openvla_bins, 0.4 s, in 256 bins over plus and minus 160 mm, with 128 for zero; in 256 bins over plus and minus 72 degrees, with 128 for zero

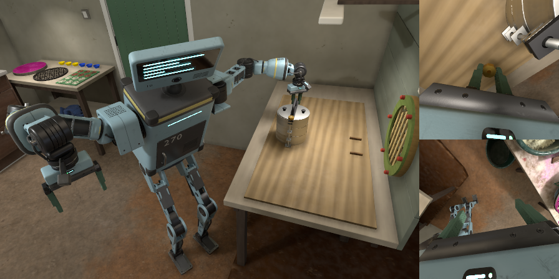R -352 156 762, 7 81 58, -79 40 -47, 110. L 525 -224 1681, 7 81 58, -98 17 -12, 27. Base. Camera 973, -7 -81 -58

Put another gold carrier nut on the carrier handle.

128 128 128 128 128 128 255 117 89 69 128 117 120 0 128 128 128
